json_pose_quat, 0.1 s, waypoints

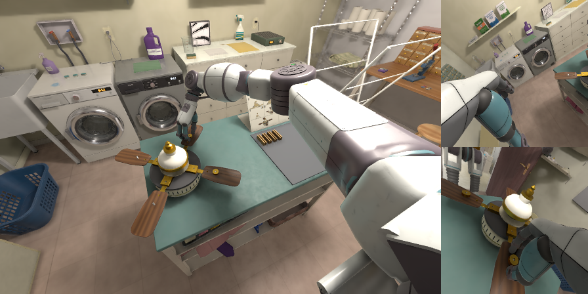R 789 -160 122, 1 2 -100, -55 83 1, 30, tips 22 33 153, 34 83 155, 9 83 154. L 454 477 558, 0 0 -100, -100 0 0, 119, tips 21 14 152, 30 -130 154, 6 -130 154. Base. Head -25 46. Camera 151 -34 684, 63 -29 -72, -42 -91 0
{"right": {"position": [0.789, -0.160, 0.122], "rotation": [0.009, -0.288, 0.958, 0.008], "gripper": 0.030, "thumb": [0.022, 0.033, 0.153], "index": [0.034, 0.083, 0.155], "middle": [0.009, 0.083, 0.154]}, "left": {"position": [0.454, 0.477, 0.558], "rotation": [0.002, -0.707, 0.707, 0.000], "gripper": 0.119, "thumb": [0.021, 0.014, 0.152], "index": [0.030, -0.130, 0.154], "middle": [0.006, -0.130, 0.154]}, "base": [0.000, 0.000, 0.000], "head": [-0.437, 0.804]}

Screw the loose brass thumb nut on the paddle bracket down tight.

{"right": {"position": [0.790, -0.159, 0.122], "rotation": [0.003, -0.579, 0.815, 0.003], "thumb": [0.021, 0.033, 0.153]}, "left": {"rotation": [0.001, -0.707, 0.707, 0.000]}, "base": [0.000, -0.001, 0.000], "head": [-0.425, 0.802]}
